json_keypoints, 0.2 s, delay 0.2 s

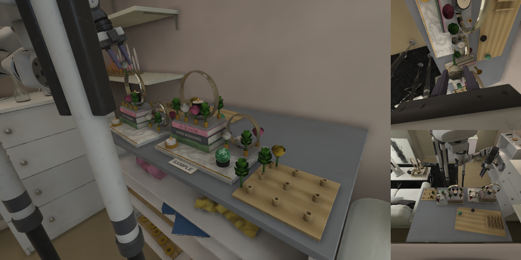R 566 71 313, 8 -33 -94, 87 -44 23, 35. Base. Camera -133 -405 351, 88 26 -39, 25 -96 -7
{"arm": {"points": [555.6, 111.0, 426.1, 542.0, 83.5, 306.9, 589.3, 59.3, 319.6]}, "base": [0.0, 0.0, 0.000]}

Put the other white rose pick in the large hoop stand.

{"arm": {"points": [610.0, 213.9, 373.9, 596.5, 159.6, 264.5, 648.6, 156.9, 272.2]}, "base": [0.1, 0.1, 0.000]}
